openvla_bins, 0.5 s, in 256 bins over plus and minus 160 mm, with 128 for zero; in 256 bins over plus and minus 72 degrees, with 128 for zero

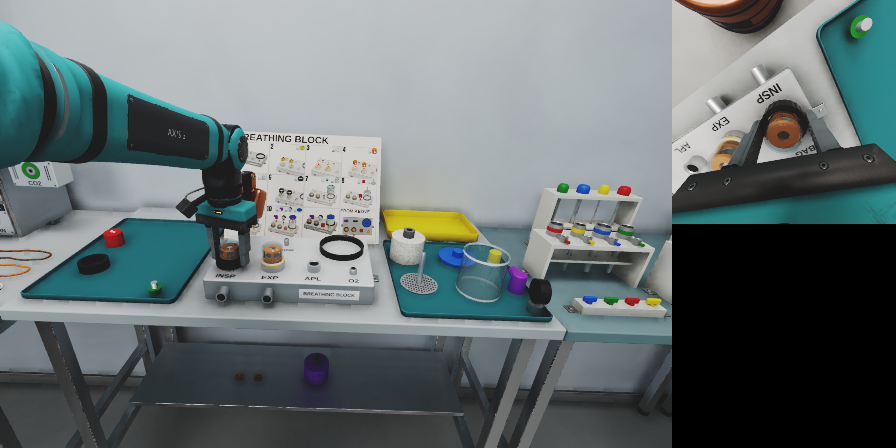R -219 66 709, -4 91 41, -95 -17 27, 58. Camera 436, 4 -91 -41

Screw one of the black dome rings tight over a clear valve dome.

128 128 128 123 224 171 126
